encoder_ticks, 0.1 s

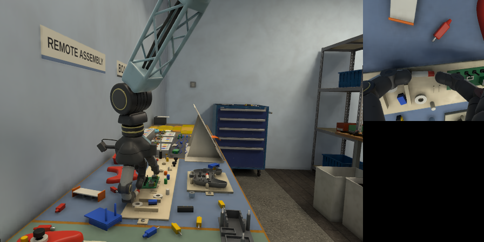R joints 2 67 -33 87 40 38 64, 726 -325 815, -5 -11 -99, -40 -91 12, 42, tips 0 -34 158, 30 125 157, 0 31 160, -30 124 157. Torso joints 615. Camera 775 347 1103, -26 -96 -11, -97 26 3
2066,2813,1670,3033,2499,2483,2779,42,0,-34,158,30,125,157,0,31,160,-30,124,157,615

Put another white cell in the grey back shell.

2066,2812,1670,3033,2499,2483,2778,32,0,-27,158,30,125,157,0,26,160,-30,124,158,615
